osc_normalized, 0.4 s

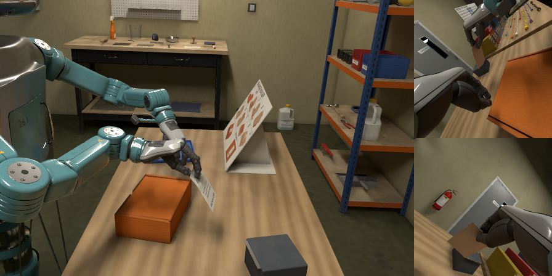R 606 -141 209, 68 -7 -73, 72 -10 68, 0, tips 15 44 123, 20 54 124, 4 54 125. L 546 51 137, 13 -17 -98, -62 76 -22, 0, tips 16 -37 125, 22 -50 125, 4 -51 125. Base. Camera 637 -997 657, 0 93 -38, 100 2 4

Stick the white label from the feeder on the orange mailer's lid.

[-0.499, 0.294, -0.046, 0.007, 0.119, -0.195, 1.00, 0.000, 0.000, 0.000, 0.000, 0.000, 0.000, 0.000, 0.000, 0.000, 0.048, -0.060, -0.002, -0.003, 0.004, -0.055, 1.00, 0.005, -0.106, -0.041, -0.012, 0.062, -0.023, 0.006, 0.030, -0.019, 0.000, 0.000, 0.000]
